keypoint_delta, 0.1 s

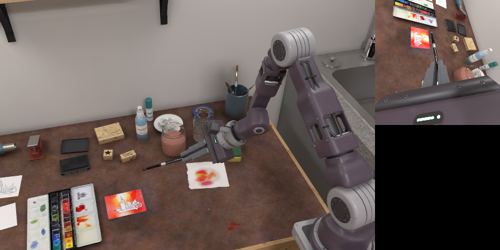R -1 822 822, -72 67 19, -29 -54 79, 6. Camera 973, 0 65 76, 100 0 0

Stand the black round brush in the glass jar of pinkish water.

R506472530505494533505494517
